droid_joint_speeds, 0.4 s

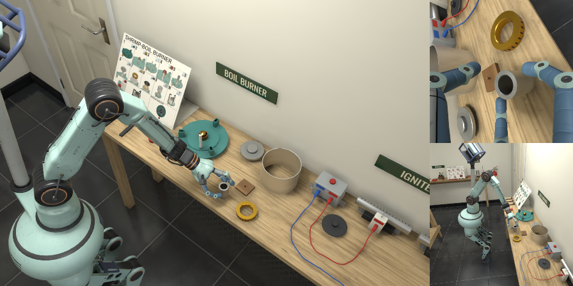R joints 20 25 120 60 -30 153, 475 -307 74, 41 -65 -64, -34 54 -77, 64, tips 0 -40 147, 34 20 146, -35 20 147. Torso joints 254. Base. Camera -105 -920 1330, 42 49 -76, 76 -66 0

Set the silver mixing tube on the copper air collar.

[0.01, 0.01, -0.01, -0.01, 0.00, 0.01, 0.59, 0.000, 0.000, 0.000, -0.013, -0.007, 0.003, 0.015, -0.009, 0.001, 0.000, 0.000, 0.000, 0.000]
